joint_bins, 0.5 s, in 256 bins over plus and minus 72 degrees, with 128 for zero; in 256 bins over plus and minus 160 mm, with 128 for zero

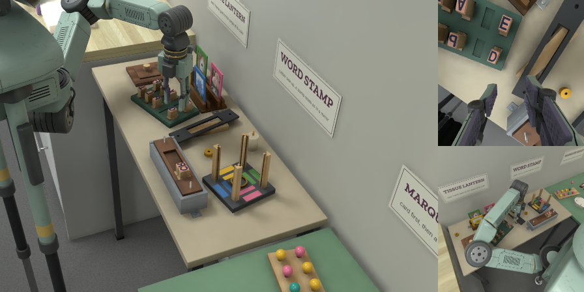R joints -48 113 64 121 56 98 -106, 551 -124 117, 0 0 -100, 42 -91 0, 40. Torso joints 579. Base. Camera -216 -1160 990, 53 57 -63, 76 -64 5

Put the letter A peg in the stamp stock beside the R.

112 125 135 122 134 127 65 86 127 128 128 128
